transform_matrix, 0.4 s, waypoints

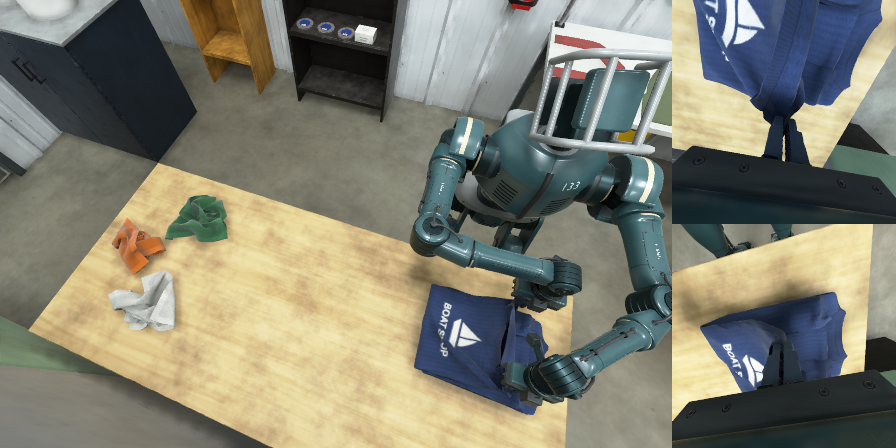R 370 65 1012, 1 1 -100, 2 100 1, 2. L 592 65 1016, 7 -1 -100, 2 100 -1, 6. Base. Camera 759 -309 1936, -43 -18 -88, -34 94 -3
right matrix: -1.000 0.016 0.005 0.370 0.016 1.000 0.006 0.065 -0.005 0.006 -1.000 1.012; gripper: 0.002
left matrix: -0.997 0.016 0.075 0.592 0.015 1.000 -0.007 0.065 -0.075 -0.006 -0.997 1.016; gripper: 0.006
base: 0.000 0.000 0.000

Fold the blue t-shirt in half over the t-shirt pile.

right matrix: -1.000 0.016 0.006 0.370 0.016 1.000 0.008 0.090 -0.006 0.008 -1.000 0.983; gripper: 0.000
left matrix: -0.997 0.016 0.075 0.593 0.016 1.000 -0.007 0.091 -0.076 -0.006 -0.997 0.988; gripper: 0.007
